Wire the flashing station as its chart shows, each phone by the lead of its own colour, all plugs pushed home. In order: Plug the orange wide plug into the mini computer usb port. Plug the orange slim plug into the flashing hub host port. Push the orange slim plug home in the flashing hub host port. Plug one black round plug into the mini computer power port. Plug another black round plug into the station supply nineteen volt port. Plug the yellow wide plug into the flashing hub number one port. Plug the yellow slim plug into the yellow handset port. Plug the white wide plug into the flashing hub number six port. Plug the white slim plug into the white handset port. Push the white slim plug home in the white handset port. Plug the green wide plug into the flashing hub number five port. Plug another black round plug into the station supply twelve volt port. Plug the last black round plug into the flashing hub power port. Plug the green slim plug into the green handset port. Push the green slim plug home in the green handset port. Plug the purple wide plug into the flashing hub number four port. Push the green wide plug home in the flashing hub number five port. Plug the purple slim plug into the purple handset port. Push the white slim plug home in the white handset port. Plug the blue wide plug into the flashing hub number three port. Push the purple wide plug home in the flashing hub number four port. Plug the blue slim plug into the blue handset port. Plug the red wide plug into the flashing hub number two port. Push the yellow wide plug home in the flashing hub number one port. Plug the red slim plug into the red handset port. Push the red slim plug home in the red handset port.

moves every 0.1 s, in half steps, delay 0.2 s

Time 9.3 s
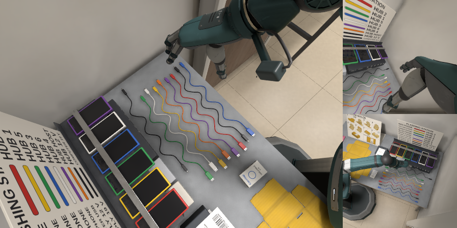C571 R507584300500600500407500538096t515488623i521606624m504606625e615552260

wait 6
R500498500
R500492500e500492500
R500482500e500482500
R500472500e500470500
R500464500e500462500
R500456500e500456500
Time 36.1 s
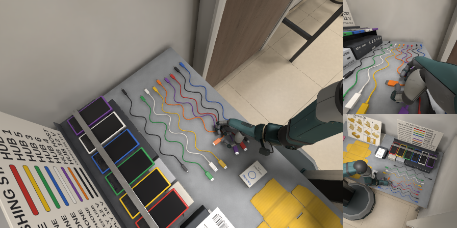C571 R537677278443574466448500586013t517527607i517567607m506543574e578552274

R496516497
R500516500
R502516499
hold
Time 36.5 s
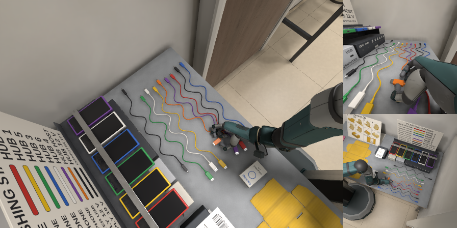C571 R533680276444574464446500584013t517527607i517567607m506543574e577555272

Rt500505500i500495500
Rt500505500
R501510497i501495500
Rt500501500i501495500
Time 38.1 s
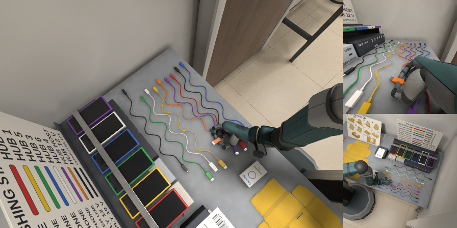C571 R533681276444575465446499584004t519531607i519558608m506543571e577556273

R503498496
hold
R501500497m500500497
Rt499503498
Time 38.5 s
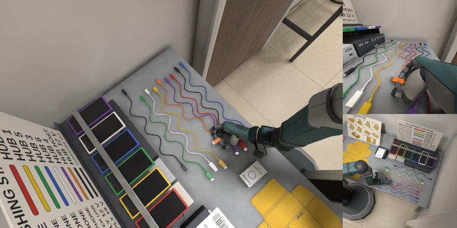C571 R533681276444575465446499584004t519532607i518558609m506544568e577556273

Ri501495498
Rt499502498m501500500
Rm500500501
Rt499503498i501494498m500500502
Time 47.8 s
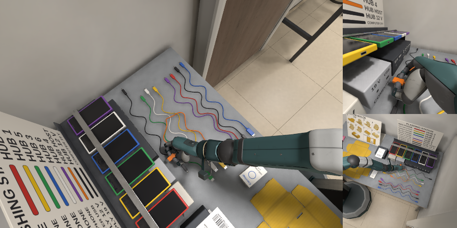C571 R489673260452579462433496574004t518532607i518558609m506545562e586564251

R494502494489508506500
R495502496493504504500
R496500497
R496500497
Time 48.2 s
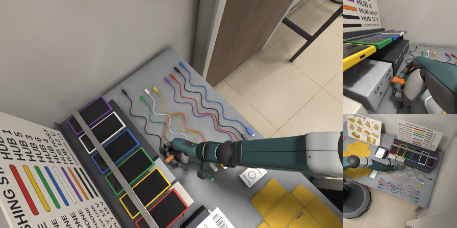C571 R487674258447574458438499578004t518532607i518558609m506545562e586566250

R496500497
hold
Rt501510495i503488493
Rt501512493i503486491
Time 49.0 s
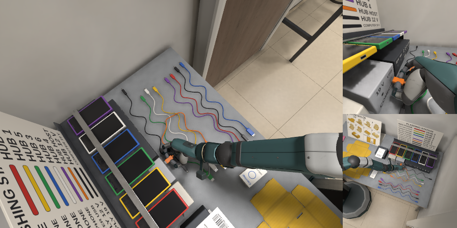C571 R487674258446573458438499578004t518532607i519558609m506545562e586567250

Rt502518490i503481488
Rt503519488i504480486
hold
hold
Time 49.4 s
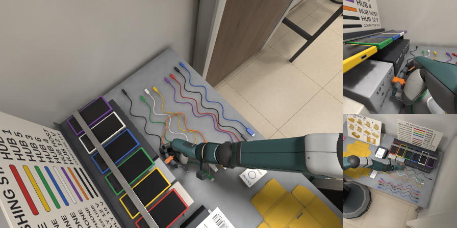C571 R487674257446573458438499578004t518532607i519558609m506545562e586567250

hold
hold
hold
hold
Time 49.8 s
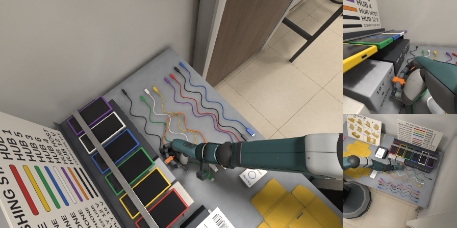C571 R487674257446573458438499578004t519532607i518558609m506545562e586567250

hold
hold
hold
hold
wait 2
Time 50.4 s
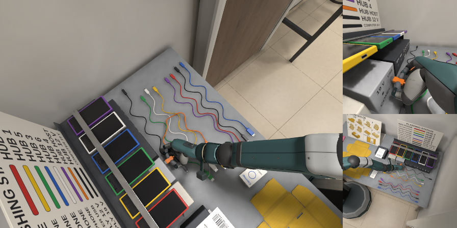C571 R487674257446573458438499578004t519532607i518558609m506545562e586567250

hold
hold
R498498501
hold
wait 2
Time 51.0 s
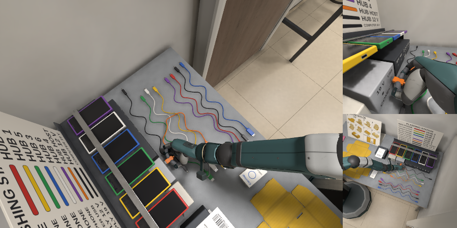C571 R487674257446573458438499578004t519532607i518558609m506545562e586567250

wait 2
R498498501
R498496501
R497496499
R496496497
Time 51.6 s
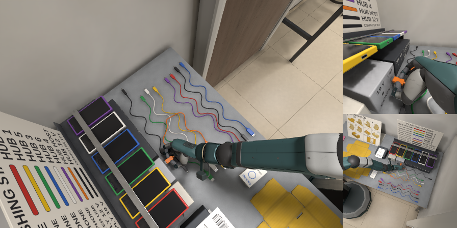C571 R487674257446573458438499578004t519532607i518557608m506545562e586567250

hold
R494496497
hold
hold
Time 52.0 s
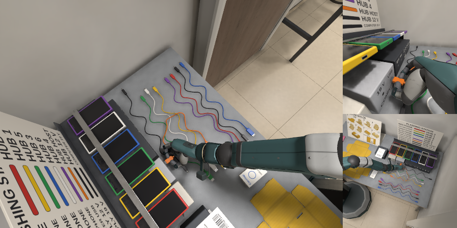C571 R487674257446573458438499578004t519532607i518558608m506545562e586567250

hold
hold
hold
hold
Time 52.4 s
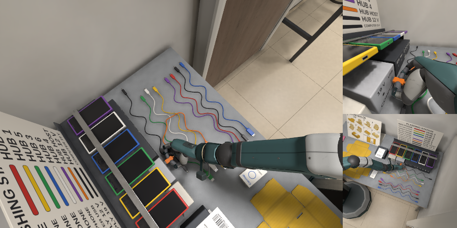C571 R487673257446573458438499578004t518532607i518558609m506545562e586567250

hold
R494498497
R493498495
hold
R493498495
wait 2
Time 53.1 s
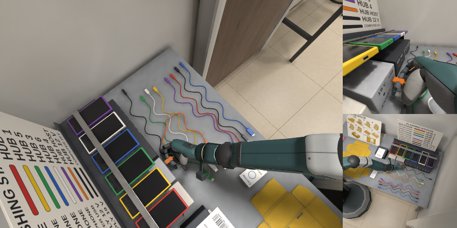C571 R486673257446573458438500578004t519532607i518558609m506545562e586567250

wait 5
R495498498
R496500500
R498500501
R498500501
R498500501i504481488
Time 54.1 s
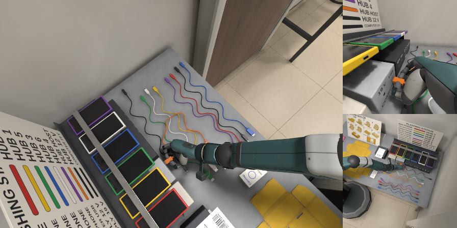C571 R486674257446573458438499578004t519532607i518558609m506545562e586567250

Rt501515491i503485491
R500500500500500500500t500506497i501494497
R501500497t500499500i500501500
Rt500496500i499503500
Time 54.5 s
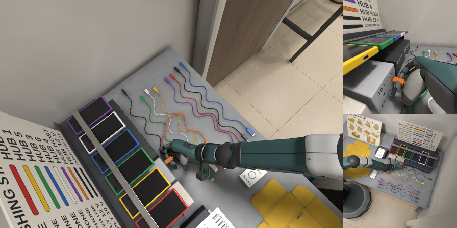C571 R486674257446573458437499578004t519532607i518558609m506545562e586567250

Rt500494500i499505499
Rt499494501i499507499m500499505
Rt499499499i500505499m500498507
Rt499502499i500502500m500499508
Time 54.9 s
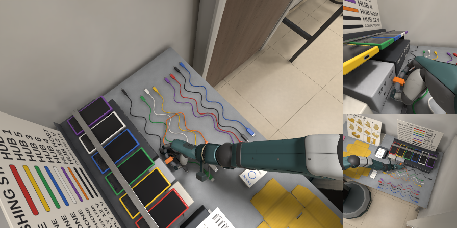C571 R486674257446573458437499578009t519529607i518561609m506545562e586567250

Rm500499507
R501500502i500499500m500500505
R505498504
R509498509500502500500t500501500
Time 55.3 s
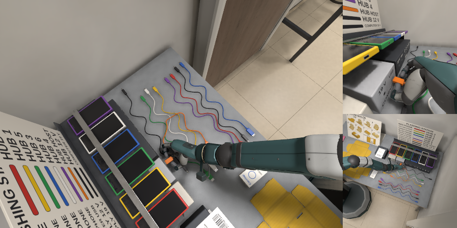C571 R486674257446573458437499578011t518528607i518565608m506543571e586567250

R512496509m500500501
R513498511500502500500
R512496509
R512498509500502500500
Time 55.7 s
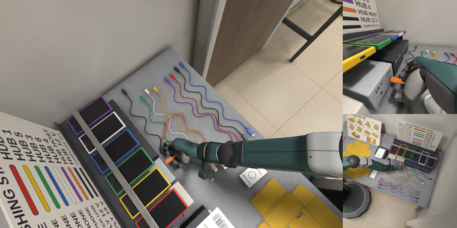C571 R488673258446573458438499579009t518529606i518565608m506543574e586566250

hold
hold
R500500500
hold
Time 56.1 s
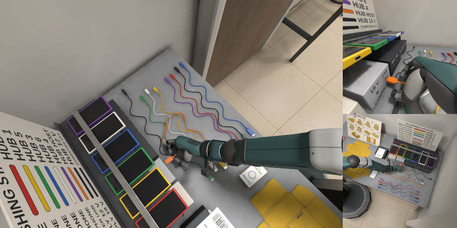C571 R490673260445573459439499579009t518530606i518565608m506543574e586564251

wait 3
R502502499
R503504496
R504506495
R504506495
hold
R502502499500500500500
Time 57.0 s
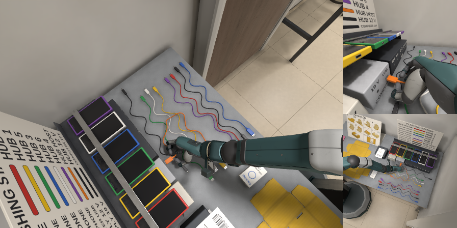C571 R490673259445573459439499579009t518530606i518565608m506543574e586564251

R500500500t500504500i501495500
hold
Rt500504500i501495500
Ri500495500
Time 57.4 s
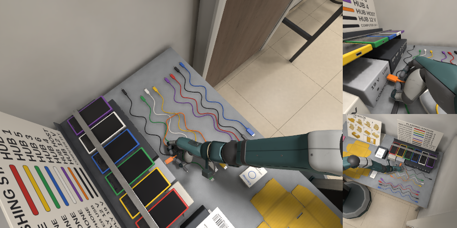C571 R491674259446573459439499579009t518530606i518565608m506543574e586565251

Rt500502500
Ri500499500
Rt500502498i501495498m500500499
Rt501507496i502491495m500500497
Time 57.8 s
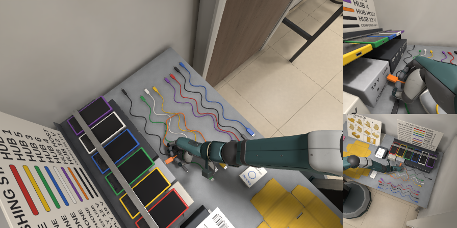C571 R491674259446573459439499579002t518534607i518559608m506543574e586565251

Rt501510494i502488493
Rt501510495i502489494m500500497
Rt501509496i502490495m500500497
Rm500500497
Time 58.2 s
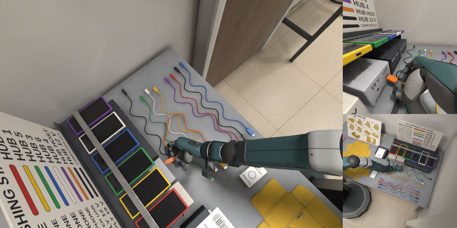C571 R491674259445573459439499579000t518535606i519556608m506543572e586565251

Rt500508496m500500497
Rt500507496i500491495m500500497
Rt500506497i500492496m500500497
R499500498t500505497i500493496m500500497
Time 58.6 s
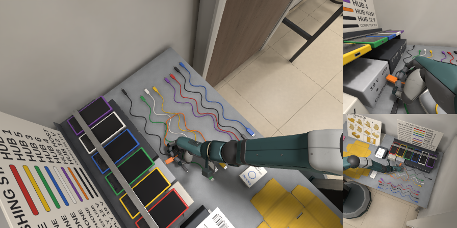C571 R491674259445573459439499579000t519535606i520556608m506543568e586565251

R497500499t500505498i501494497m500500497
R496500500t500504498i501495497m500501498
R494498501
R493498499t500503499i501495498
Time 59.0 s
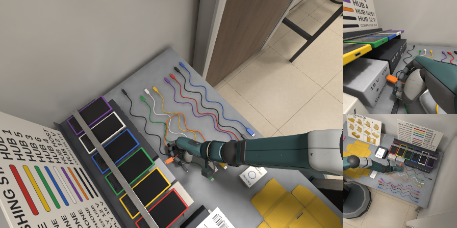C571 R491674259446573459439499579000t518535606i518556608m507543565e586565251

R491498496
R492498493i501496498m500500501
R490498494
R489498492501498502500m500500502
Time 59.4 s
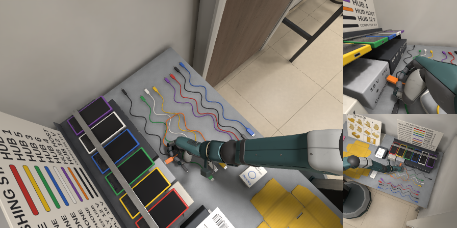C571 R490674259446573459439500579000t516535606i519556609m506544564e586565251

R487498493
R486498492
R485498490500498500500t504504499i501494497
R484498491i501493496m500500498
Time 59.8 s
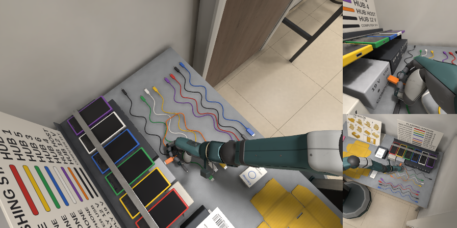C571 R490674259446573458439499579000t514535605i519557609m506544565e586566251

R482498492t505505499i501492496
R482498492t506506499i502490495m500501498
Rt506507499i502489495
hold
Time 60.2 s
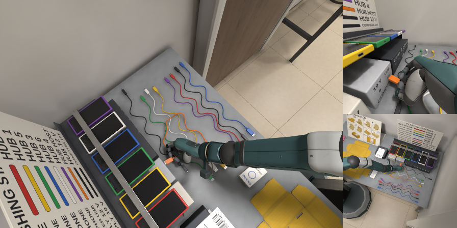C571 R489674258446573458438500579000t512536604i518558609m507544564e586566250

Rt506507498i502488494m500500499
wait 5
R484498495
hold
R486498496
R490498499
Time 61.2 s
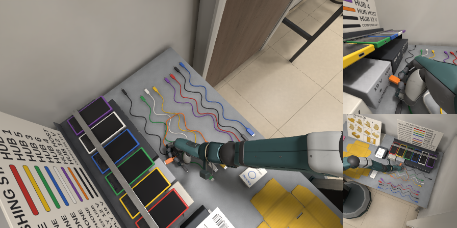C571 R489674258446573458438500579000t511536604i518558609m507545562e586566250

R491498500t506506499i502489495m500500501
R494498501t506502500i501495496m500499505
R494498501500500500500t505497502i500502498m500499509
R495500503t505495502i500505498m500501508
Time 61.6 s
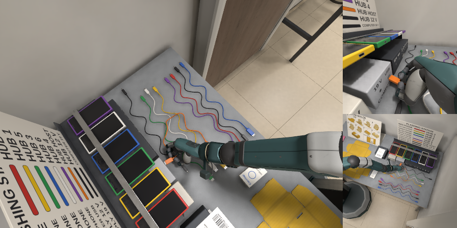C571 R489674258446573458438499579000t512536604i518558609m507545563e586566250

R496498502t506495503m500500503
R500498504t507495503m500500502
R500498504t507495503m500500502
Rt506496503i500500501m500499504
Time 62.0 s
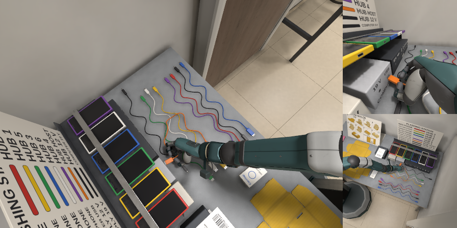C571 R490674258446573458439500579005t514533604i518562607m507545571e586566251

R496498502500500500500
hold
hold
Rt503499502
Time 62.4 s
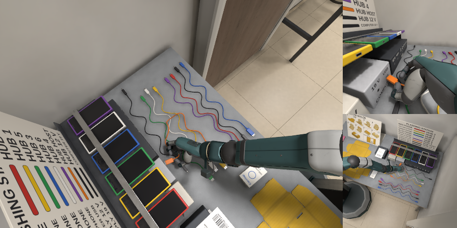C571 R490674259446573458439499579008t518530606i518563608m507543574e586565251

R494498501
Rt503500502
hold
R496492502t502501501
R498482505
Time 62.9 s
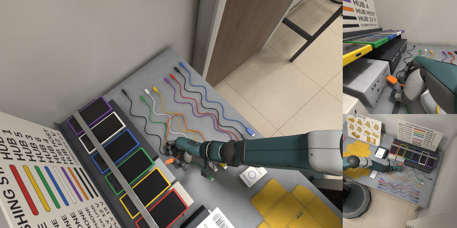C571 R490674259446573459439500579008t518530607i518563608m507543575e586565251

R503468510501502502500
R512456514
R523452521500504500500t499501499
R533454527500506500500t498501499
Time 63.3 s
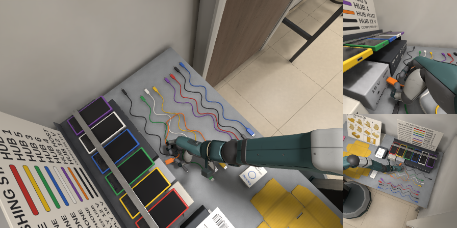C571 R490671260445573459439499579008t520530608i518563608m507543575e586562251

R539460533499506498500
R544468538500508500500
R537480530500506500500
R520492516
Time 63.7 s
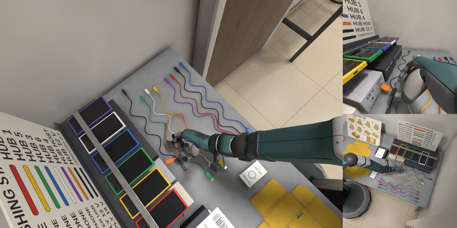C571 R497662265444573461442499581006t518531607i518563608m507543575e588550254

hold
hold
hold
R500498500t499499501i499501502
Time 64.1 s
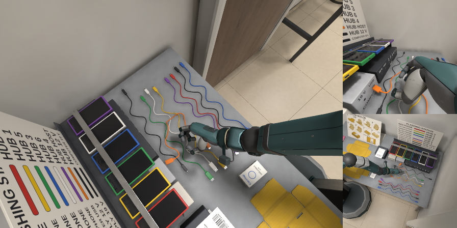C571 R501659269443573463444499583006t518532607i518563608m507543575e589545256

Rt500492509i498510511
Rt501480517i497526517
Rt501465516i498535513
Rt499467509i499529505
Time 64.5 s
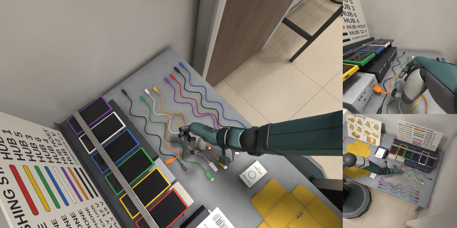C571 R501659269443573463444499583009t518530609i517565612m507543575e589545256

Rt497475501
Rt497488498i501509499
hold
Rt499498499
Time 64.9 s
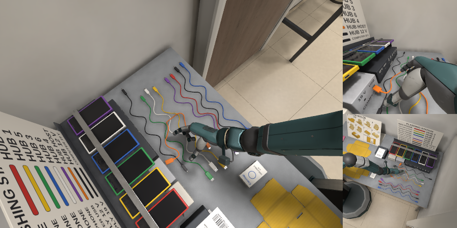C571 R501659269443573463444499583060t518496625i515600625m507543575e589545256

Rt499501500i500499500
Rt499512501i499488501
Rt499516501i499487501
Rt500515501i500489500
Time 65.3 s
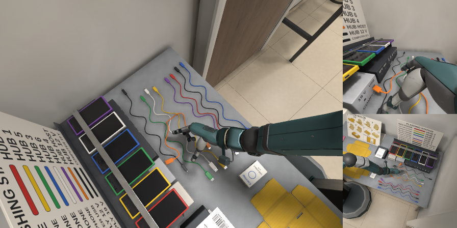C571 R501659269443573463444499583070t516489623i516604624m507543575e589545256

Rt500512500i500490500
Rt500513500i500489500
Rt500511500i500488500
Rt500504500i500491500
